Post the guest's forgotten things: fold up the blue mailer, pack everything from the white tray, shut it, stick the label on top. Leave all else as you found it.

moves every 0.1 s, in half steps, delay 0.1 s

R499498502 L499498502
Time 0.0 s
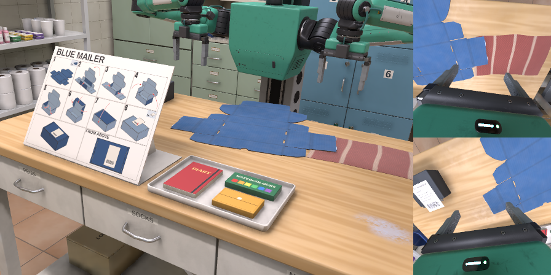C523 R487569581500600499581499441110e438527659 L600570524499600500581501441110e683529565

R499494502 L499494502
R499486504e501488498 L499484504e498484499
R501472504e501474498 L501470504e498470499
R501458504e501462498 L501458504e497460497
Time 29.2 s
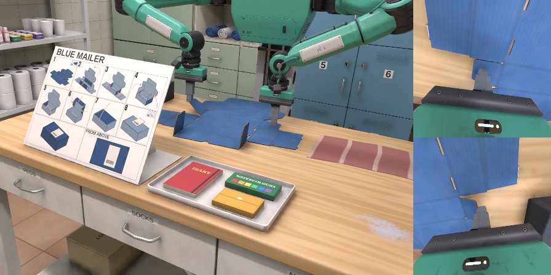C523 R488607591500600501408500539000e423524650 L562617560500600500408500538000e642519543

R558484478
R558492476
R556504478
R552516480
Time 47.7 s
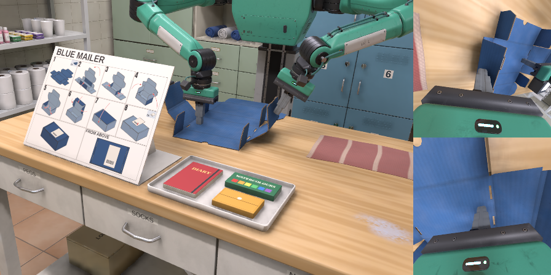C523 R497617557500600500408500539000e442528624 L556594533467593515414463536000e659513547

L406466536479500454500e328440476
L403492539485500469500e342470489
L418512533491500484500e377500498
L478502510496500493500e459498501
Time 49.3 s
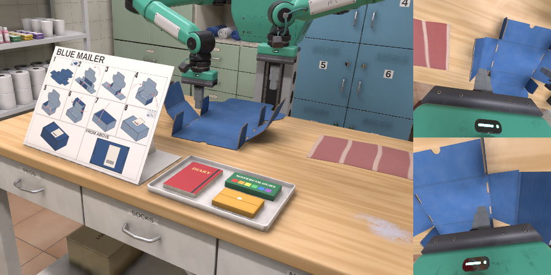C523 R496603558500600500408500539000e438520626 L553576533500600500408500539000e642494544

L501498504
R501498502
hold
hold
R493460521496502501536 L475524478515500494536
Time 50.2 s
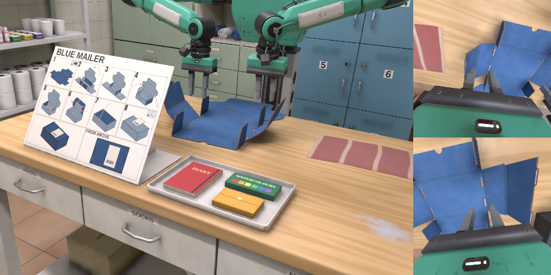C523 R495593566496600492408500540036e432514632 L545584525507598516408500539036e626503541

R527514584472500510500 L448544454525502487500
R524514572475500509500 L452542461524502489500
R517512562481500507500 L461534465519500493500
R513508548485500506500e499516504 L472524474513500494500
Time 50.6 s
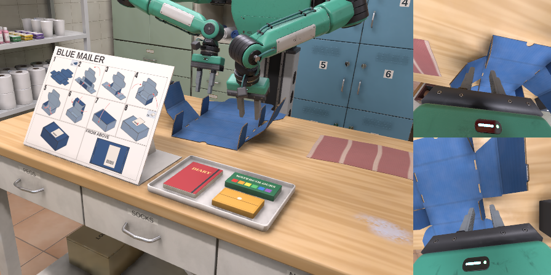C523 R500597584488595472409501540036e428516639 L533595515516592536408500540036e600518545

R510504528491500505500 L487512489507502496500
hold
L504498501
hold
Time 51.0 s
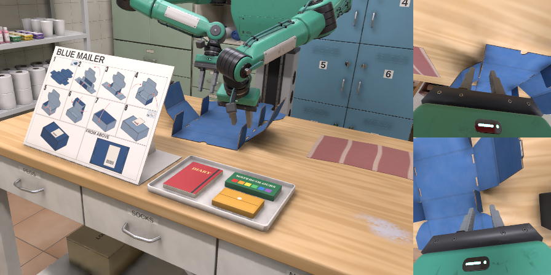C523 R502598591485593465409501540036e428518640 L529598512519589542409500541036e585526551

hold
hold
hold
hold
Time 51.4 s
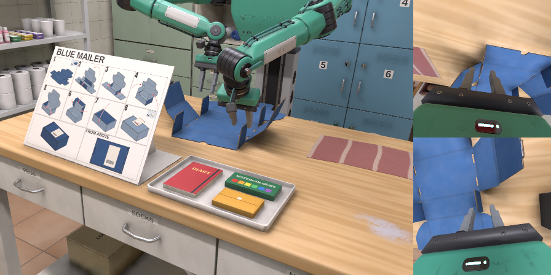C523 R502598590485593465409500540036e428518640 L529598512519589542409500541036e584526552

R500500500 L505498503
hold
hold
hold
R502518493500500500496 L510516514500500500496
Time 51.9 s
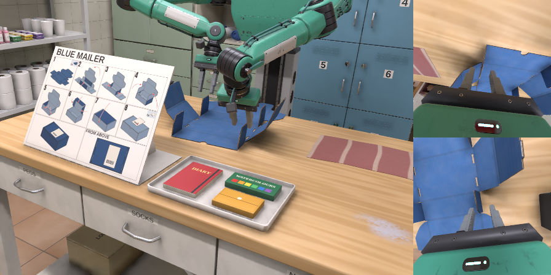C523 R501598590485593466409500540036e428518640 L529598511519589541409500541036e585526551

R500538485 L515536523
R501548481 L515546525
R502544483e513522486 L512542522
R501528489 L509524516
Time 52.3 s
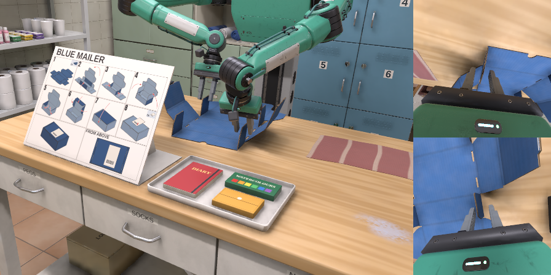C523 R501606587485593466409500540032e429523639 L531606515519589542409500541032e589528550

L506506509
hold
R501498504500500500468 L501496504501500502468
R501498502
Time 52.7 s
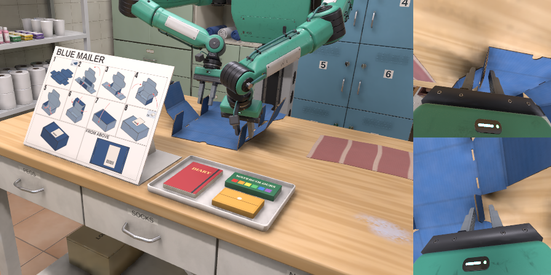C523 R501609586485593466409500540032e430524637 L532608516519589542409500541032e591530549

L502498501500500500500
hold
hold
hold
R498496499512500497500 L507496504488502503500e520478488
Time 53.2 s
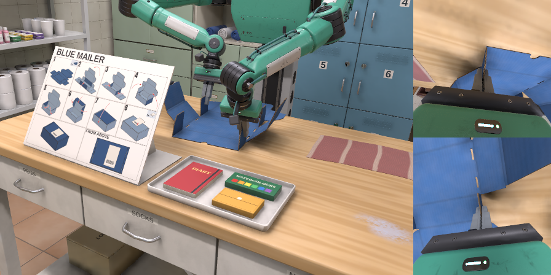C523 R501609586486593466408501540003e430524638 L532608516518589542408499540002e591530549

R496492495523500494500 L508494508475502509500
R495488491534502489500 L511494511466502513500
R495488489541502485500 L511492511461502517500
R492488486547502481500 L512494515453502519500
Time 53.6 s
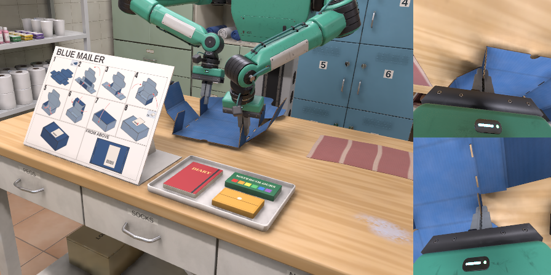C523 R501607585491597479408500540003e430521637 L532607518512595529408500539002e602522545

R491490484547502481500 L511494518451504519500e567444488
R491492482549502482500 L512496520451504519500e550448495
R490494480549502482500 L510496520451504519500e541456497
R490498480547504481500 L510498520453504519500e527470499
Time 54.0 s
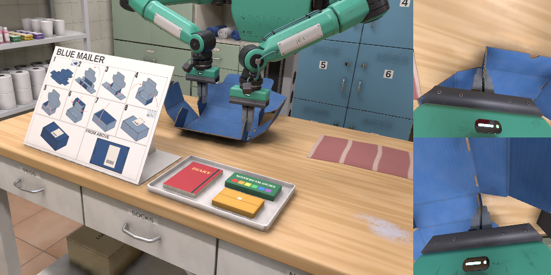C523 R499605581506599513408500539003e432519633 L534606521498600494408500539002e617510542

R490500480547504481500 L510500520455504518500e521476501
R493504481541502485500 L507502519459504517500
R494506485534502489500 L507502517464504514520
R498508492519502495500 L503500512479504508500
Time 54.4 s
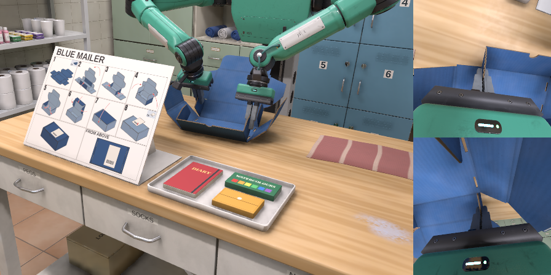C523 R497604577521586546408501540003e439525626 L536607524483591462408500539002e622506541

hold
hold
L501494502504500499500
L504466507515498494500
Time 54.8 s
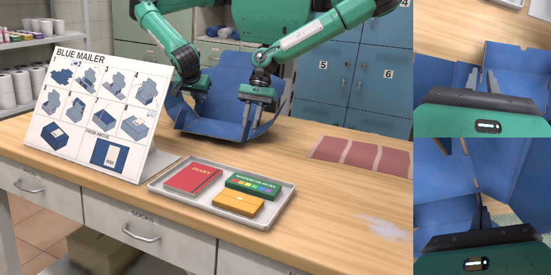C523 R497604576523582553408500540003e442527623 L536607526480586454409500540022e623507541

L507438511528492488540
L505436505534472487540
L503452497534450487540
L502472493529438486540e463494502
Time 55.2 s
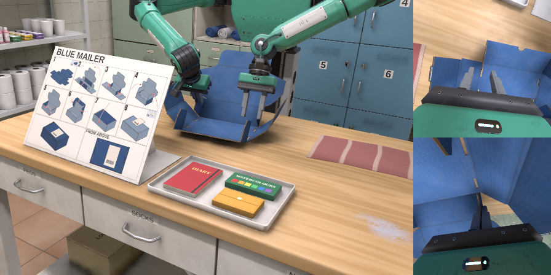C523 R497604576523582553408500540003e442527623 L537597527489594468405500532049e623499542

L499480490525436487534e457504501
L497486488524436487500e457514501
L497490488522434488500e457522501
L497492488520434488500e463524502
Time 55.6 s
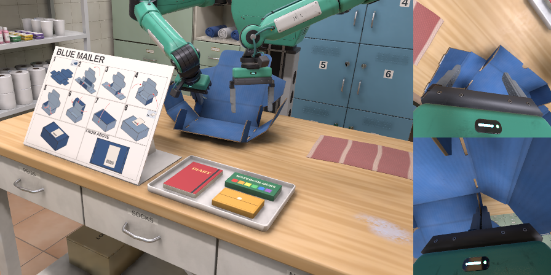C523 R497604575524581553408500540003e442527623 L537592525509599487401507486101e616499543

L497494488520434488500e466524503
L495494489520432488500e464526504
L495492489518434489500e468530503
L492490488518434489500e468528505
